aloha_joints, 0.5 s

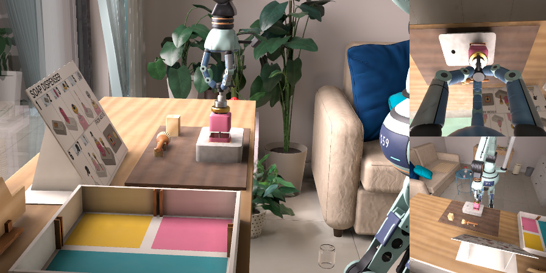R joints 20 29 93 4 50 -65, 491 -181 215, 1 1 -100, 75 67 2, 19, tips 0 -15 146, 16 10 145, -17 9 146. Torso joints 288. Base. Camera 874 1455 537, -19 -94 -27, -98 20 1
[0.356, 0.515, 1.626, 0.073, 0.880, -1.129, 0.14, 0.000, -0.015, 0.146, 0.016, 0.010, 0.145, -0.017, 0.009, 0.146, 0.288, 0.000, 0.000, 0.000]

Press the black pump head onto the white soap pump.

[0.356, 0.508, 1.627, 0.072, 0.886, -1.128, 0.03, 0.000, -0.002, 0.140, -0.003, 0.000, 0.135, 0.003, 0.000, 0.135, 0.288, 0.000, 0.000, 0.000]
